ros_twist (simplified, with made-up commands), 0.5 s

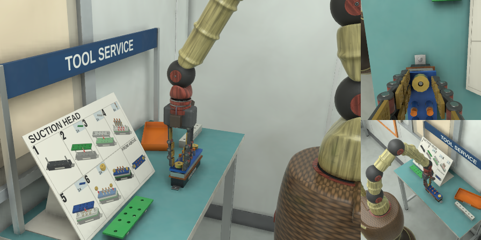R 514 18 86, 0 0 -100, 99 11 0, 35. Base. Camera 45 985 605, 41 -85 -34, -90 -44 3

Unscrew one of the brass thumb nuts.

twist: {linear: {x: -0.001, y: -0.001, z: 0.001}, angular: {x: -0.01, y: 0.01, z: -2.22}}
gripper: {position: 0.035}
cmd_vel: {linear: {x: 0.000, y: 0.000}, angular: {z: 0.000}}
